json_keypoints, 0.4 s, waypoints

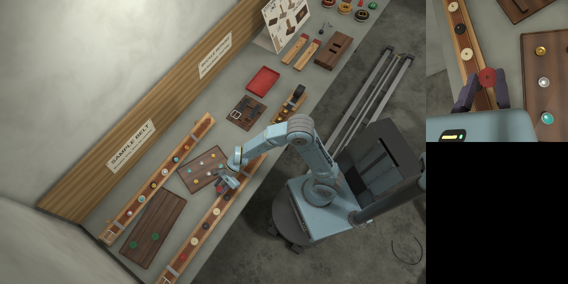R 552 -144 82, 70 31 -64, 41 -91 1, 34. Base. Camera 639 283 1419, -9 -44 -89, -96 29 -5
{"arm": {"points": [468.1, -182.0, 159.1, 540.6, -119.6, 81.7, 563.1, -169.0, 82.0]}, "base": [0.0, 0.0, 0.000]}

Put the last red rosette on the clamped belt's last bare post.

{"arm": {"points": [401.4, -186.6, 135.1, 473.4, -124.6, 57.7, 495.1, -169.3, 58.0]}, "base": [-0.1, 0.3, -0.001]}
